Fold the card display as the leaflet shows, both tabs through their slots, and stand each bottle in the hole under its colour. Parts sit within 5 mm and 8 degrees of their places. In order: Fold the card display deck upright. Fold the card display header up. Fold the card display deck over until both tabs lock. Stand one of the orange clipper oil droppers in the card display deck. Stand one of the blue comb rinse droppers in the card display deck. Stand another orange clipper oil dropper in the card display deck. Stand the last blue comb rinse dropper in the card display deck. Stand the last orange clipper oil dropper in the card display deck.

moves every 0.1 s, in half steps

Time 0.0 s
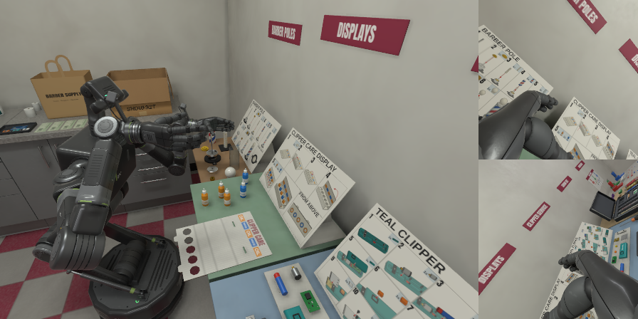C533 R468573409581496559559505419096t515488623i521606624m504606625r487607622l472604602e406624343 L482623505570508429429511431096t515512623i521394624m504394625r487393622l472396602e413697540

R497498503 L499498501
R496492501 L497494503e500498492
R493482501e499490501 L496482501e497490475
R493468501e496478504 L493468501499500499500e491478466
R493456501500500497500e493466504 L494456500e485466463
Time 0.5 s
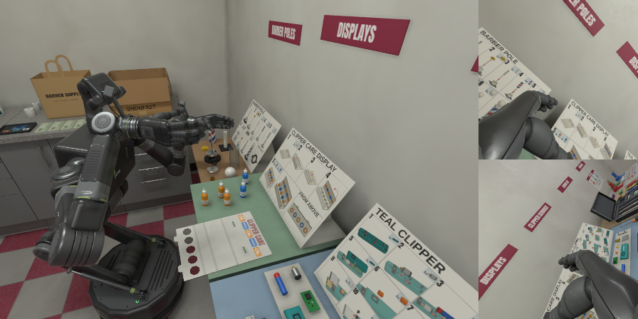C533 R467568409581496559559505419096t515488623i521606624m504606625r487607622l472604602e405622344 L482618505570507429429511431096t515512623i521394624m504394625r487393622l472396602e412694536

R494448503e492458506 L496450501e488456463
R496442501e494454509 L497442503501500499500e495448465
R499448501e494456506 L500448503e493452470
R500456503e490458504 L500456503e487456479
R500460503e490460502 L499460501e484458482
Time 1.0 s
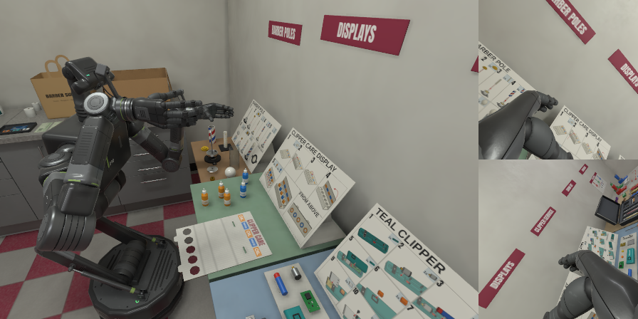C533 R467555409581495559559504419096t515488623i521606624m504606625r487607622l472604602e403610345 L482605505570507429429511431096t515512623i521394624m504394625r487393622l472396602e410682528

R497458503e492460503 L499458501e487458482
R497456503e493460504 L499456501e490456482
R500458503e492460503 L499460501e487458485
R500460503e493462501 L500462503e487458485
R500456503e494460503 L500456503e491454483
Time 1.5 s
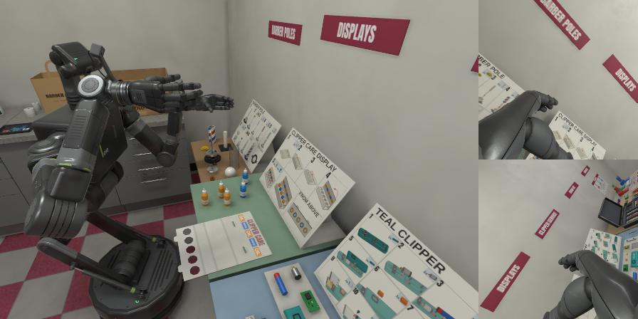C533 R467544409581495559559504419096t515488623i521606624m504606625r487607622l472604602e401600346 L482594505570507429429511431096t515512623i521394624m504394625r487393622l472396602e407671524

R500458503e494460503 L499458501e491456483
R500458503e494460503 L499458501499500501500e491456483
R499458501499500501500e497460503 L500460503e491456483
R501458501e497460503 L500460503e491456480
R501462501e496462501 L500464503e490458479
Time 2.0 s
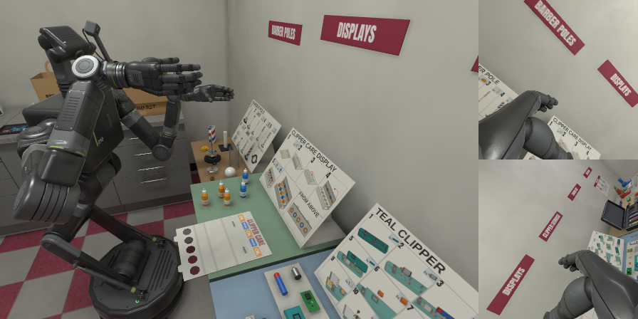C533 R467534409581496559559504419096t515488623i521606624m504606625r487607622l472604602e400589347 L482585505570507429428511431096t515512623i521394624m504394625r487393622l472396602e405659519

R500470503e494468500 L499468501e484462479
R500480503e496480499 L499480501e486474478
Le493488482
R499498501501500501500
hold
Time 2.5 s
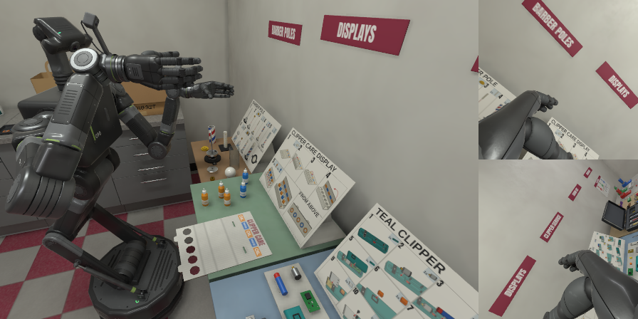C533 R468530408581496559559505419096t515488623i521606624m504606625r487607622l472604602e399585346 L482581505570508429428511431096t515512623i521394624m504394625r487393622l472396602e402653515

hold
hold
B500499500
B501493502
L499498501 B503482506
B505471509
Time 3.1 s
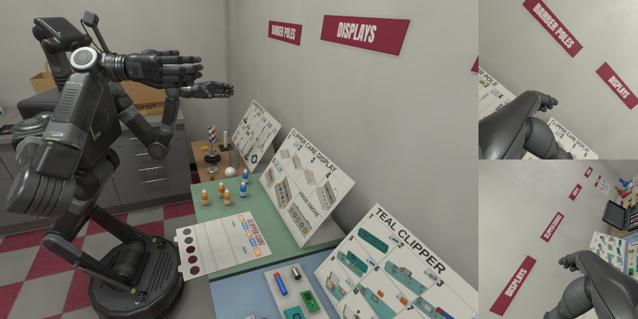C533 R468530408580496560560504420096t515488623i521606624m504606625r487607622l472604602e401584343 L482581504570507429429510430096t515512623i521394624m504394625r487393622l472396602e402653512

B506462512
B508453514
B509447517
B509444518
B510443518
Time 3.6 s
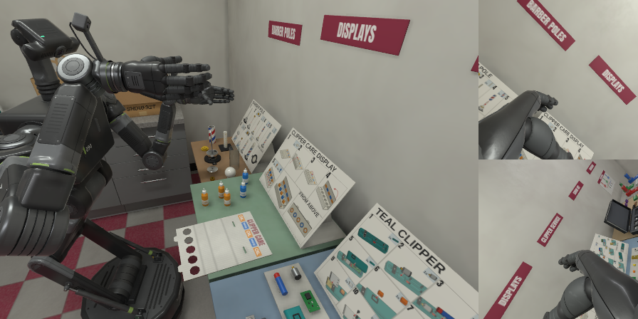C533 R475530387577496564564505423096t515488623i521606624m504606625r487607622l472604602e411584321 L484580484574507433433511427096t515512623i521394624m504394625r487393622l472396602e403653489

B510444517
B509447516
B508452515
B507459513
R496496510 B505468510
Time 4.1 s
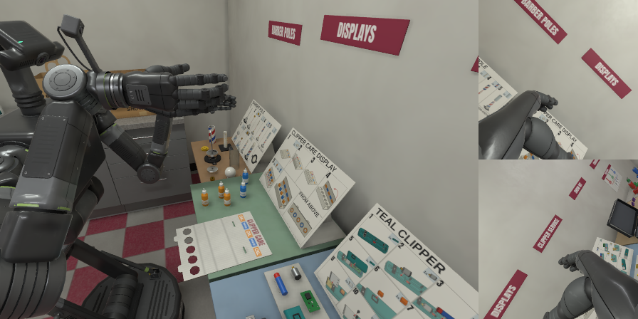C533 R484530366573496568569505427096t515488623i521606624m504606625r487607622l472604602e424584297 L487580464578508438437511423096t515512623i521394624m504394625r487393622l472396602e406653465

B503479507
B501489504
hold
hold
hold
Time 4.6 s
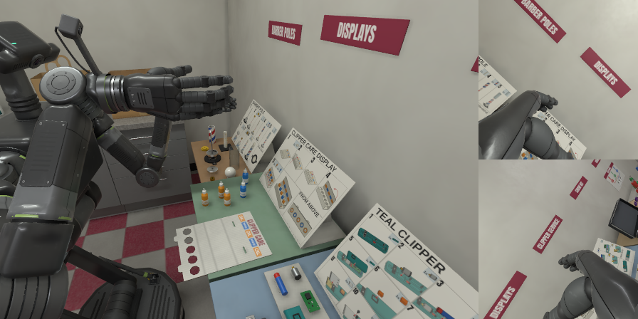C533 R485530364572496570570505428096t515488623i521606624m504606625r487607622l472604602e427584293 L487581461579507439439510422096t515512623i521394624m504394625r487393622l472396602e406653460

hold
hold
hold
hold
hold
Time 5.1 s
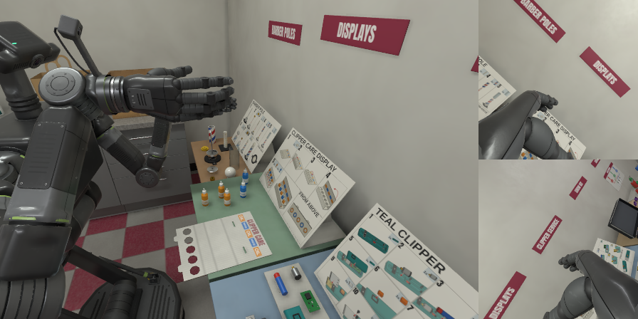C533 R486530363572496569570505428096t515488623i521606624m504606625r487607622l472604602e426584292 L487580460579508439439511422096t515512623i521394624m504394625r487393622l472396602e406653459

hold
hold
Li501500500r500513502l500503502
Li502500500m501500500r501546492l502524507
Li502500500m502500500r502561468l506556494
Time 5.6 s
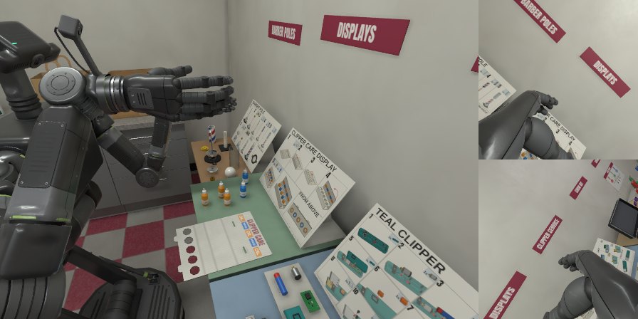C533 R486530363572496569570505428096t515488623i521606624m504606625r487607622l472604602e426584292 L487580460579507439439511422096t515512623i522395624m504394625r488402623l472398604e406653459

Lr502549450l507561465
Lr502521458l504537454
Ll501509465
Ll500500488
Lr500500495l501499495
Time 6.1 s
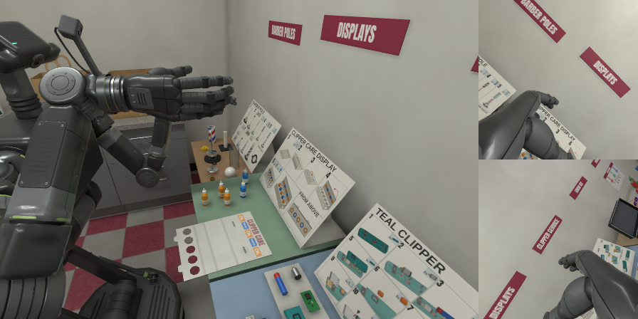C533 R486530363572496569569505428096t515488623i521606624m504606625r487607622l472604602e426584292 L487580460579507439439511422096t515512623i523394624m506394625r490460571l478462563e406653459

R499500504 Lr500500498l501500498
R500504508501496501500 Lr500500498
R503514517506492506500 Lr500500498l500500499
R505524524511488508500
R507536535514484511500 Lr500499499
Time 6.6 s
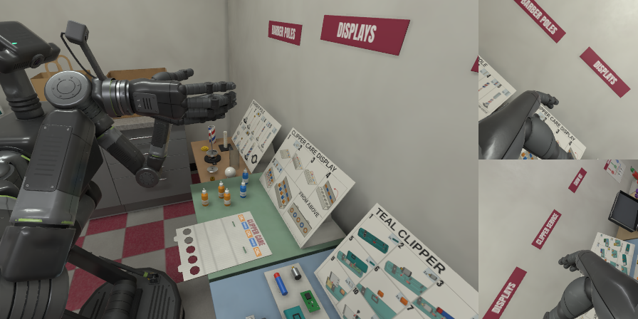C533 R487533366568495573573511432096t515488623i521606624m504606625r487607622l472604602e427587293 L487580460579507439439511422096t515512623i523394624m506394625r490461567l479461560e406653459

R508546544519480515500
R508556549524476518500e501534504
R505566555529474522500e499540501
R501574559533472529500e500546506
R495580562539470535500e497552506
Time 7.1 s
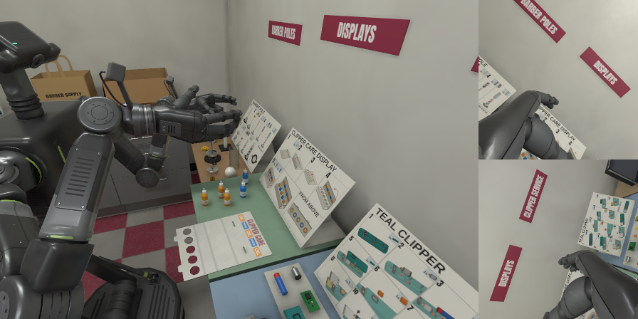C533 R488549379552488584581539455096t515488623i521606624m504606625r487607622l472604602e427596294 L487580460579507439439511422096t515512623i523394624m506394625r490460567l479461559e406653459

R489586565546468539500e493558507
R482590564550468546500e489564509
R475590562553468552500e485568510
R468586558557470556500e477570509
R462586553563472562500e472572509
